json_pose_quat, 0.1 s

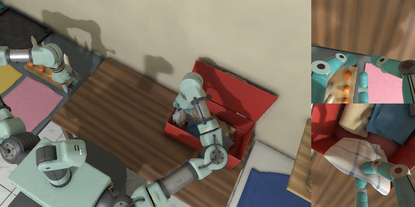R 580 -203 168, 16 0 -99, -99 -3 -16, 67, tips 0 -109 131, 9 1 141, -8 1 141. L 413 319 134, 14 -10 -99, -79 -61 -5, 27, tips 0 22 146, 19 -11 147, -18 -10 146. Base. Camera -84 -304 1232, 49 18 -85, 49 -87 10
{"right": {"position": [0.580, -0.203, 0.168], "rotation": [0.056, -0.715, 0.695, -0.058], "gripper": 0.067, "thumb": [0.000, -0.109, 0.131], "index": [0.009, 0.001, 0.141], "middle": [-0.008, 0.001, 0.141]}, "left": {"position": [0.413, 0.319, 0.134], "rotation": [0.015, 0.893, -0.442, 0.085], "gripper": 0.027, "thumb": [0.000, 0.022, 0.146], "index": [0.019, -0.011, 0.147], "middle": [-0.018, -0.010, 0.146]}, "base": [0.000, 0.000, 0.000]}

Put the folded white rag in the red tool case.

{"right": {"position": [0.581, -0.195, 0.160], "rotation": [0.056, -0.714, 0.695, -0.057], "gripper": 0.052, "index": [0.000, 0.000, 0.137], "middle": [0.001, -0.001, 0.136]}, "left": {"thumb": [0.000, 0.022, 0.147], "index": [0.019, -0.011, 0.146], "middle": [-0.019, -0.011, 0.146]}}
